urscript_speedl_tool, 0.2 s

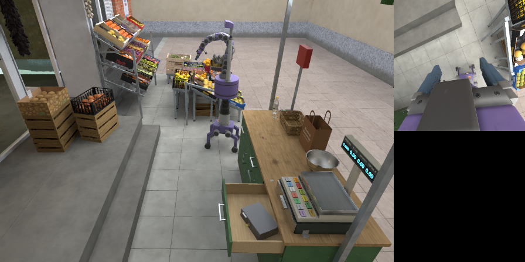R 0 928 3408, -42 90 10, 23 0 97, 94. Base. Camera 1589, 0 53 85, 100 0 0

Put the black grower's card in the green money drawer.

speedl(in_tool([-0.001, -0.004, -0.001, 0.00, 0.00, 0.00]), a=5)
rq_move(0)
set_base([0.294, 0.124, -0.18])
